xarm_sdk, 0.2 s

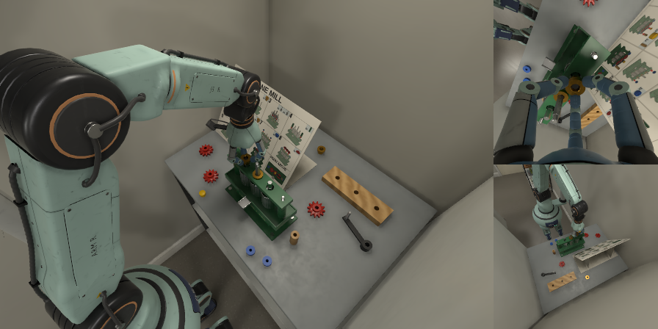R 441 130 1064, -2 0 -100, 100 9 -2, 25, tips 0 -21 145, 18 10 145, -18 9 145. Base. Camera 193 -245 1659, 32 48 -82, 77 -63 -7
arm.set_servo_cartesian([440.9, 130.2, 1064.1, -179.0, -0.3, 95.1])
arm.set_gripper_position(149)
arm.move_thumb(0.0, -20.9, 145.5)
arm.move_index(17.7, 9.8, 145.4)
arm.move_middle(-18.0, 9.5, 144.9)
base.move(0.0, 0.0, 0.0)

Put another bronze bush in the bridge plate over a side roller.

arm.set_servo_cartesian([440.0, 130.8, 1058.8, -179.0, -0.3, 95.1])
arm.set_gripper_position(63)
arm.move_thumb(0.0, -4.9, 137.5)
arm.move_index(-1.2, -1.9, 134.4)
arm.move_middle(-0.1, -1.3, 134.9)
base.move(-0.2, 0.0, 0.0)
